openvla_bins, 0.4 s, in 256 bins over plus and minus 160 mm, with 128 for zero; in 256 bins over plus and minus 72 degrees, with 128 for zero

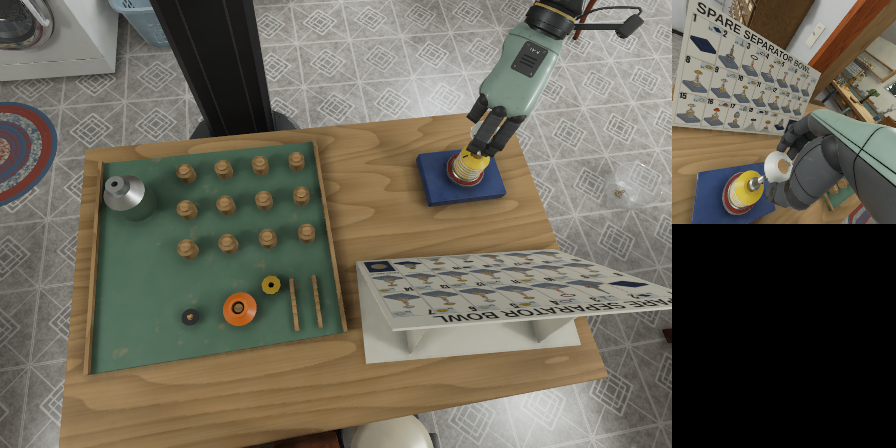R 267 -160 626, -6 35 93, -52 79 -33, 49, tips 20 21 149, 32 89 150, 8 89 150, -13 52 67. Base. Camera 707, 6 -35 -94

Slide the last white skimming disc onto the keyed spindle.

139 135 163 128 130 135 75 128 128 128 128 128 128 128 128 128 128 128 128 128 128 128
